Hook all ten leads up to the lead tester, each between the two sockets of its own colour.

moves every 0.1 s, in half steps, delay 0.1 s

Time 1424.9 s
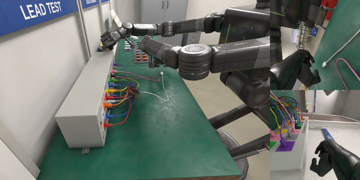C534 R451562442419547465517462409006t517532606i518562608m506543574r490540566l479539559e555551510 L539594452500582558400500500014t517474606i517433608m506456574r490460566l478461560e547546357

L508538506e503516530
L505536503500504500500
L504522499
hold
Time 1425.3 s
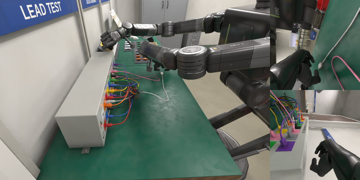C534 R451562441419547465517462409006t517532606i518562608m506543574r490540566l479539559e555551510 L540602453504582557400500507014t517474606i517433608m506456574r490460566l478461560e547549363

L501498498
hold
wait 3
L502506499500502500500
L504514501e505518511
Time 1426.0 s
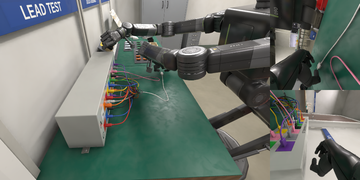C534 R451562442419547465517462409006t517532606i518562608m506543574r490540566l479539559e555551510 L540602453504582557400500507014t517474606i517433608m506456574r490460566l478461560e548549363

L504518501e507526508
L502516499e506524506
L501514498
L501512498
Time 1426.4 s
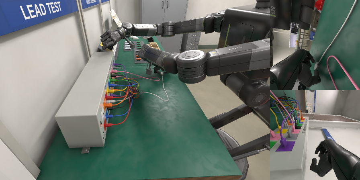C534 R451562442419547465517462409006t517532606i518562608m506543574r490540566l479539559e555551510 L540606454505582557400500507015t517474606i517433608m506456574r490460566l478461560e549553364

L504508499
L504506499
L502504499
Lt501500500
hold
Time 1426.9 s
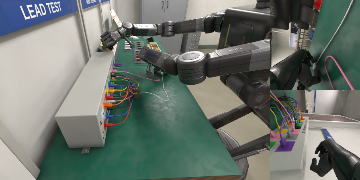C534 R452561442419547465517463409006t517532606i518562608m506543574r490540566l479539559e555551510 L540608454504582557400500507014t517474606i517433607m506456574r490460566l478461560e549555365

Li500499501
hold
Lt501495500i500504501
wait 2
Li500504501
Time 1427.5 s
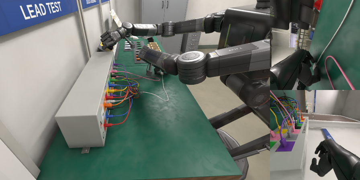C534 R452562441419547465517462409006t517532606i518562608m506543574r490540566l479539559e555551510 L540608454505582557400501508009t517470606i517435607m506456574r490460566l478461560e549555365

Li500504501
Lt500499501i500505501
Lt500498500
Lt500497500i501505500
Lt500497500i501505500
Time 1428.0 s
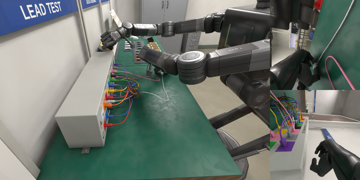C534 R452561441419547465517462409006t517532606i518562608m506543574r490540566l479539559e555551510 L541607454505582557400501507006t517468606i518438608m506456574r490460566l478461560e549555365

Lt500501500i500501500
Lt501498498i501504498m500500499r500500499l501500499
Lt501494497i501507497m500500497r500500497l501500497
Lt501492496i501509496
Lt501493497m500500497r500500497l501500497
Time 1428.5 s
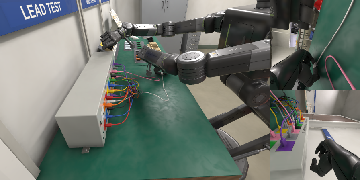C534 R451562442419547465517462409006t517532606i518562608m506543574r490540566l479539559e555551510 L540608454505582557400501507004t518466605i518439607m506456572r490460564l479461558e549555365

Lt501492497i502509497m500500497r500500497l501500497
Lm500500497
Lm500500497r500500497l500500498
Lm500500497l500500498
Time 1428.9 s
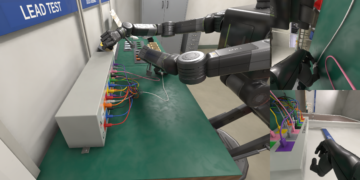C534 R452561441419547465517462409006t517532606i518562608m506543574r490540566l479539559e555551510 L540607454505582557400501507004t518466606i519439607m506456569r490460561l479461555e549555365

Lm500500497r500499497
hold
Lm500500497l500499499
hold
L499502496m500499498r499499499l500499499
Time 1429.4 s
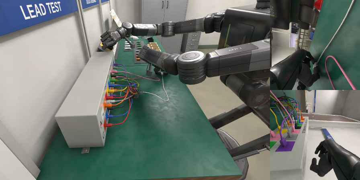C534 R452562442419547465517462409006t517532606i518562608m506543574r490540566l479539559e555551510 L540607454505582557400501507004t518466606i519439607m506456565r490459558l479461553e549555365

L499498496
L501492496
L501488498r500499499l500499499
L502482499t500493497
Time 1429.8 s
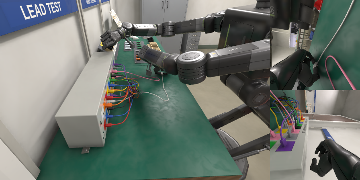C534 R451562442419547465517462409006t517532606i518562608m506543574r490540566l479539559e555551510 L540607454504582557400500507004t518466606i519439608m506455563r490459557l478460552e549554364

L502480499t500496498i500505497r500499499l500499499
L503480497t500497499i500504498
L503482497r500499500
L501486498m500500501l501500501
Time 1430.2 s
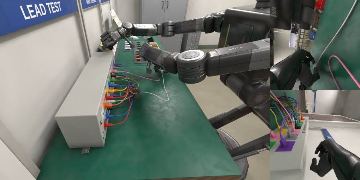C534 R451561442419547465517462409006t517532606i518562608m506543574r490540566l479539559e555551510 L540604454504582557400500507004t518467606i518440608m506455563r490458556l478458551e548553364

hold
hold
hold
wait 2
L489482491496500501500
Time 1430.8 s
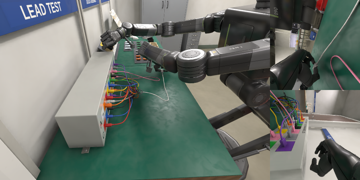C534 R451562442419547465517462409006t517532606i518562608m506543574r490540566l479539559e555551510 L540602454504582557400500507004t518467606i518440608m506455564r490457556l478458551e548552364

L473468481494500502500
L458464473492498500500
L455474468492498500500e495472512
L451492469490500501500e500478521
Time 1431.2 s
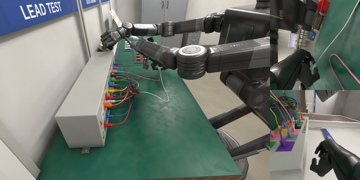C534 R451562442419547465517462409006t517532606i518562608m506543574r490540566l479539559e555551510 L535598451504584554400500507004t518467606i518440608m506455564r490457556l478458551e548549364

L454508472490500501500e502488529
L466520483
L479522492496500501500
L493516498
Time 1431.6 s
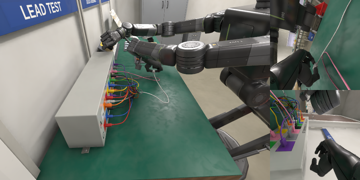C534 R451562442419547465517462409006t517532606i518562608m506543574r490540566l479539559e555551510 L525600445504587549400501507004t518467606i518440608m506455564r490457556l478458551e548546368

L499506498
hold
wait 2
L502508499496502501500
L502516499492502502500
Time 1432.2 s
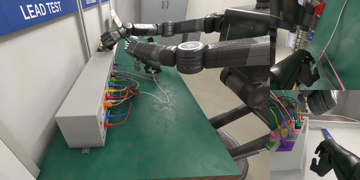C534 R451562442419547465517462409006t517532606i518562608m506543574r490540566l479539559e555551510 L525602445504587549400500507004t518467606i518440608m506455564r490457556l478458551e548547370

L504518499494502500500
L503514497
L503512497
L501510498
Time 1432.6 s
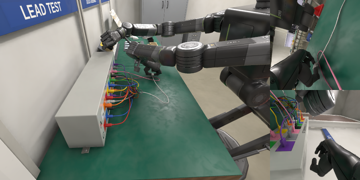C534 R451562442419547465517462409006t517532606i518562608m506543574r490540566l479539559e555551510 L525605445504589545400501508004t518467606i518440608m506455564r490457556l478458551e549548374

hold
hold
L503498497
hold
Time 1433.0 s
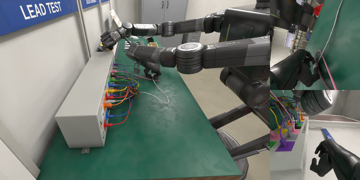C534 R451562442419547465517462409006t517532606i518562608m506543574r490540566l479539559e555551510 L525607445504589545400501508004t518467606i518440608m506455564r490457556l478458551e549549374

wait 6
Lt500498499i500502499
Lt500500499i500501500
Lt500501500i500499500
Lt500502500i500498500
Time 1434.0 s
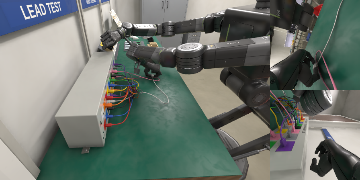C534 R451562442419547465517462409006t517532606i518562608m506543574r490540566l479539559e555551510 L525607445504589545400500508005t518467606i518439608m506455564r490457556l478458551e549549374

Lt500503500i500497499
Lt500503500i500497500
Lt499505500i499494500m500501504r500502503l500501502
Lm500500506r500503504l501503503
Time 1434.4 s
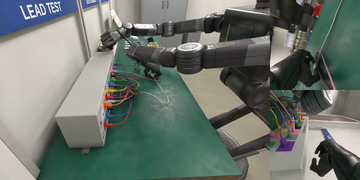C534 R451562442419547465517462409006t517532606i518562608m506543574r490540566l479539559e555551510 L525607445504589545400500508009t518470606i518436608m506455564r490457556l478458551e549549374

Li499497500m500500506r500502507l500502505
Lm500500506l500501503
Lr500500504l500500502
Lm500501503l501500502
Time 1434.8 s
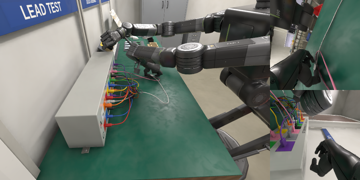C534 R451562442419547465517462409006t517532606i518562608m506543574r490540566l479539559e555551510 L525607445504589545400500508015t517474606i517432608m506456571r490460563l478461556e549549374

L504496499r500500502
L504494499l500500502
L503492497l500500502
L501488498
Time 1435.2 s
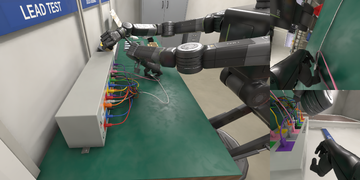C534 R451562442419547465517462409006t517532606i518562608m506543574r490540566l479539559e555551510 L525606445504589545400500508015t517474606i517432608m506457574r490460566l479461559e549549374

L501486498
L503484497
L503484497
L501482498
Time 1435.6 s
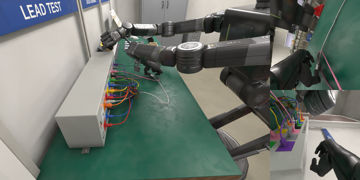C534 R451562442419547465517462409006t517532606i518562608m506543574r490540566l479539559e555551510 L525604445504589545400500508015t517474606i517432608m506457574r490460566l479461560e549548373

L502486499
L504490499
hold
hold
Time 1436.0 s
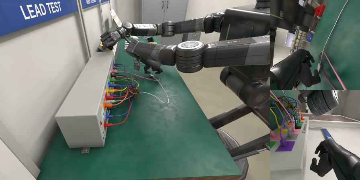C534 R451562442419547465517462409006t517532606i518562608m506543574r490540566l479539559e555551510 L525602445504589545400500508015t517474606i517432608m506457574r490460566l479461560e549547373

hold
hold
L502500499500488500500
L502500499500476500500e495500464
L503500495500468500500
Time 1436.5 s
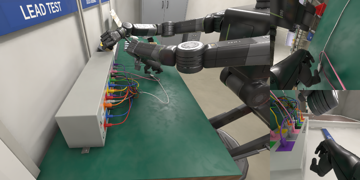C534 R451562442419547465517462409006t517532606i518562608m506543574r490540566l479539559e555551510 L525602445502589545400500503015t517474606i517432608m506457574r490460566l479461560e548547372

L503498495500468500500
L503500497500468500500
L504502499501468502500
L502502499501468502500
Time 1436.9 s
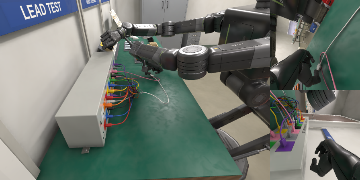C534 R451562441419547465517462409006t517532606i518562608m506543574r490540566l479539559e555551510 L524603445492589544402500481015t517474606i517432608m506457574r490460566l479461560e547548362

L501502498502472499500
L501500498502482499500
hold
hold
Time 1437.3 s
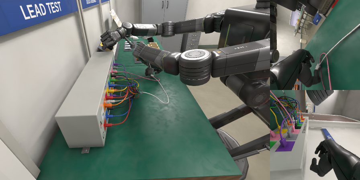C534 R451562441419547465517462409006t517532606i518562608m506543574r490540566l479539559e555551510 L524603445484589543406500465015t517474606i517432608m506457574r490460566l479461560e547549355

hold
L504504499500494500500e499496498
L503508497500490500500
L503512497500492500500
L501512498
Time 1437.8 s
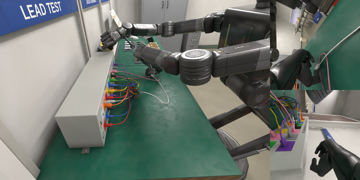C534 R451562442419547465517462409006t517532606i518562608m506543574r490540566l479539559e555551510 L524604445483589542407500462015t517474606i517432608m506457574r490460566l479461560e547549353

L502510499
L501508498
L501504498
hold
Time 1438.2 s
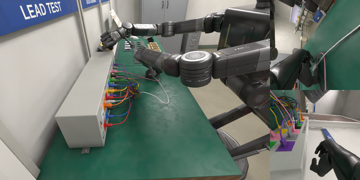C534 R451562442419547465517462409006t517532606i518562608m506543574r490540566l479539559e555551510 L524607445482589542408500461015t517474606i517432608m506457574r490460566l479461560e547550353

hold
hold
Lt501495500i501505500
hold
Li501505500
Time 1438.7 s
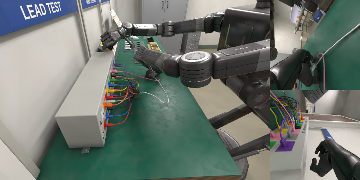C534 R451562442419547465517462409006t517532606i518562608m506543574r490540566l479539559e555551510 L524607445482589542408500461011t517472606i518434608m506457574r490460566l479461560e548550353

Li500505500
Li500505500
Lt500498500i501505500
Lt500499500i500501499
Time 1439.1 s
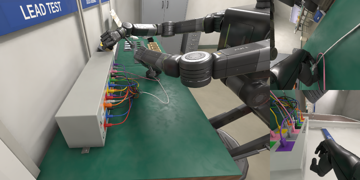C534 R451562442419547465517462409006t517532606i518562608m506543574r490540566l479539559e555551510 L524607445482589542408500461006t518469606i518439608m506457574r490460566l479461560e548550353

Lt500498499i500503498r500500499l500500499
Lt501495497i501506496m500500497r500500497l501500497
Lt501492496i502509495
Lm500500497r500500497l501499497
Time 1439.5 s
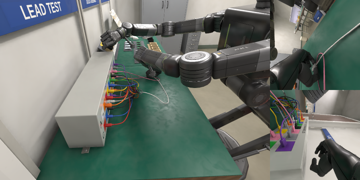C534 R451562442419547465517462409006t517532606i518562608m506543574r490540566l479539559e555551510 L524607445482589542408500461004t518468606i518440608m506457572r490460564l479461558e548550353

Lt500492496i502510495m500500497r500500497l501500497
Lm500500497l500500498
Lm500500497r500500497l500500498
Lt500492496m500500497l500500498
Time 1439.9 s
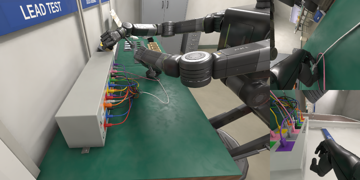C534 R451562442419547465517462409006t517532606i518562608m506543574r490540566l479539559e555551510 L524607445482589542408500461004t518467606i519440608m506457568r490460560l479461554e548550353

Lm500500497r500499497l500499498
hold
Lm500499498l500499499
L502494499m500499498r499499499l500499499
L502490499
L502486499
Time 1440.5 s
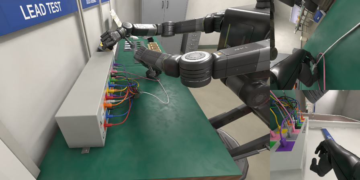C534 R451562442419547465517462409006t517532606i518562608m506543574r490540566l479539559e555551510 L524607445482589542408500461004t518467606i519440608m506456564r490459557l478459552e548550353

L501484498m500499499r500499499l500499499
L501482498
L503482497
L504482499
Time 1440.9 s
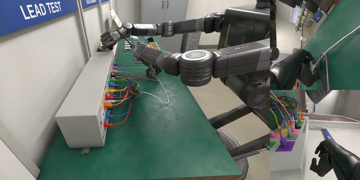C534 R451562442419547465517462409006t517532606i518562608m506543574r490540566l479539559e555551510 L524604445482589542408500461005t518467606i519440608m506455563r490458556l478458551e547549353

L502480499
L502482499
hold
hold
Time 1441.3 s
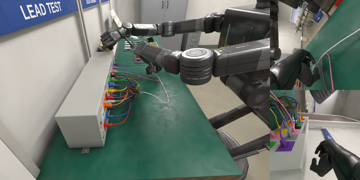C534 R451562442419547465517462409006t517532606i518562608m506543574r490540566l479539559e555551510 L524601445482589542408500461005t518467606i519440608m506455563r490458556l478458551e547548353

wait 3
L501496496501490502500
L498496494502480501500e499492475
L495494491503472503500
L495494491503470503500
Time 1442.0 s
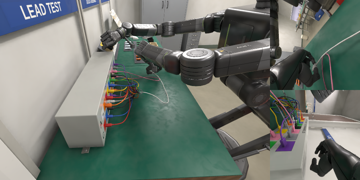C534 R451562442419547465517462409006t517532606i518562608m506543574r490540566l479539559e555551510 L524601445479589541411500455005t518467606i519440608m506455563r490458556l478458551e547547350

L495492491505468503500
L496494493505468503500
L495494491503466503500
L495494491504466505500
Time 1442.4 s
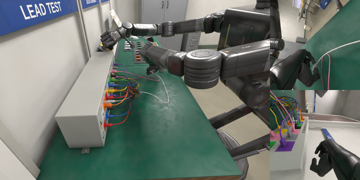C534 R451561441419547465517462409006t517532606i518562608m506543574r490540566l479539559e555551510 L522600443469587538422500437005t518467606i519440608m506455563r490458556l478458551e547545343

L497494490504468505500e503470474
L497494490505468503500e501462481
L497494490503468503500e500454487
L497494489503466503500
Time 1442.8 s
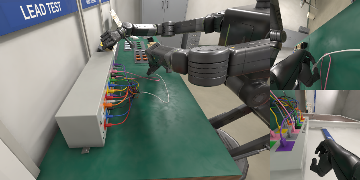C534 R451561442419547465517462409006t517532606i518562608m506543574r490540566l479539559e555551510 L520599441459586531439499421005t518467606i519440608m506455563r490458556l478458551e548539338

L498494488501466504500
L500496485501466502500
L502496487500468500500e502446512
L504496486500468500500e502494493
